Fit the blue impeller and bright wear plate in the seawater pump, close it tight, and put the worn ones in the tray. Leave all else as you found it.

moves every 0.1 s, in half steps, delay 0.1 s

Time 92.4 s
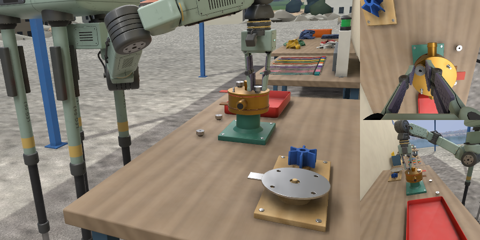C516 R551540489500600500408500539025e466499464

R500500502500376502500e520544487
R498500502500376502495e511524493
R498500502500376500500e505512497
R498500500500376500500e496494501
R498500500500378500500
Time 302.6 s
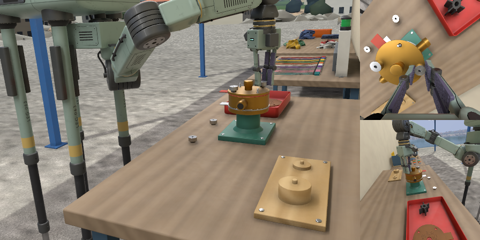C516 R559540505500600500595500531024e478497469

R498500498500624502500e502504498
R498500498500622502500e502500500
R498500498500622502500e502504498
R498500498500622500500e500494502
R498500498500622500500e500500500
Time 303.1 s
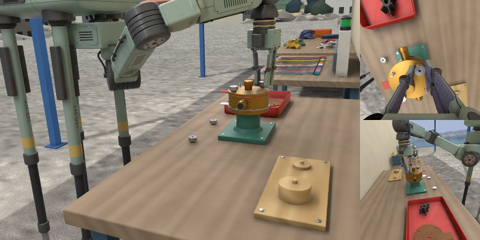C516 R559540505500600500569500428024e478498468

R498500498500620502500e502500500
R498500498500620502500e502502500
R498500500500622500500e498496502
R498500500500622500500e498500500
R498500500500622500500e502504498
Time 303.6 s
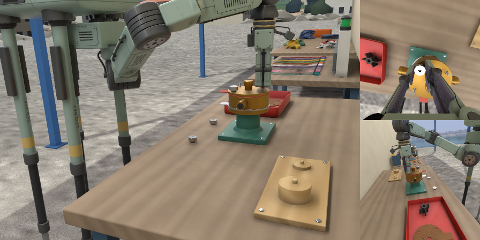C516 R559540505500600500466500406024e478497469

R498500500500622500500e500500500
R498500500500620500500e502504498
R498500500500622500500e498496502
R498500500500622500500e500500500
R498500500500620500500
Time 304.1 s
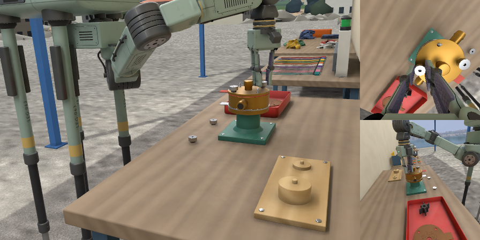C516 R559540505500600500400500490024e478497469

R498500500500612500500e491478509
R498500500500572500500
hold
R500500500500504500500
hold
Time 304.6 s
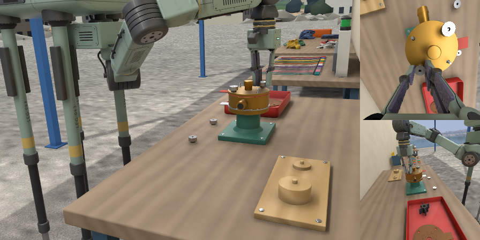C516 R559541505500600500421500562024e477494470

R500500500500498500510
R498500500500488500500
R500500500500472500500
R500500500500436500500
R500500500500400500500
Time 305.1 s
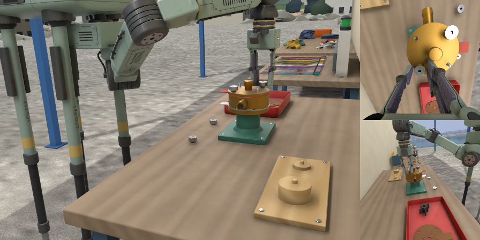C516 R559540505500600500413500549034e477495470

R500500498500382500500
R499500496500376500500
R500500500500380500500
R500502502500378500500
R500502500500376500500e508514497
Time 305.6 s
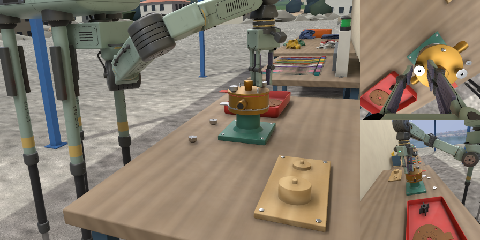C516 R559540505500600500415500447034e480504467

R500500500500378500500e504502501
R500500500498378500500e500494502
R500500500500378500500
R500500500500380500500e500498500
R500500500500380500500e500500500
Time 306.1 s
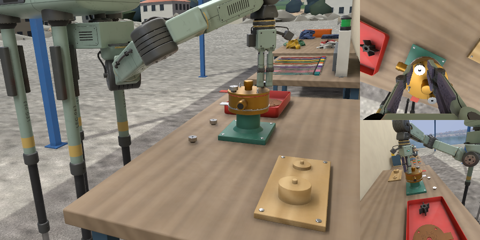C516 R559541505500600500511500401034e482507466

R500500500500378500500e496492501
R500500500500380500500e500502500
R500500498500380500500e496494501
R500500500500376500500
R500500500500378500500e500498500
